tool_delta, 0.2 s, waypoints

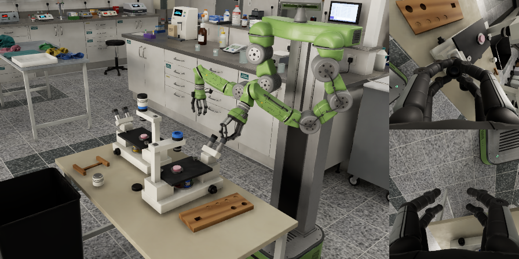R 41 815 2204, 0 100 0, 45 0 -89, 50, tips 19 -33 147, 18 33 146, -18 33 146, -18 -33 146. L 161 728 1628, -50 78 -38, -84 -55 -2, 0, tips 20 7 145, 18 -10 146, -18 -12 146, -18 12 146. Base. Camera 976, 1 39 92, 100 -2 0

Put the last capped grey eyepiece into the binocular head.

R500500500500500500501t500499500i500501500m500501500r500499500 L499500505500500500499t499491496i500517492m500517492r500480491 B500500500
